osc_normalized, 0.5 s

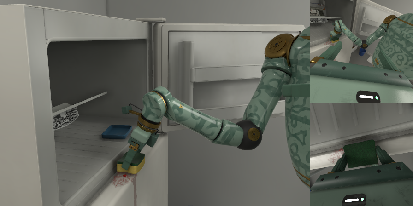R 524 -376 -10, 30 -30 -91, -70 -71 1, 81. L 383 115 277, -28 -94 -19, -96 27 4, 110. Camera 880 424 365, -47 -85 -22, -88 48 0

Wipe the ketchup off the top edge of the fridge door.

[0.430, 0.429, 0.016, 0.000, 0.000, 0.000, -0.45, 0.000, 0.000, 0.000, 0.000, 0.000, 0.000, -1.00]
